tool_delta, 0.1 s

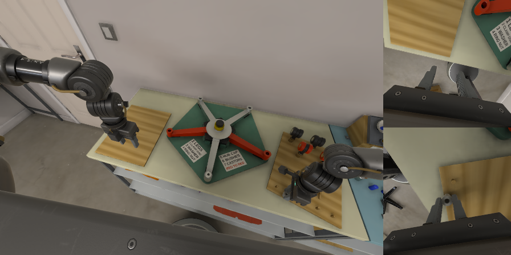R 408 672 165, 0 100 0, 46 0 89, 25. L -250 507 319, 0 100 0, 96 0 -27, 51. Base. Head 9 52. Camera 710, 0 79 62, 100 0 0

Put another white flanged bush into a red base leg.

R506507484500500500488 L500500500 B500500500
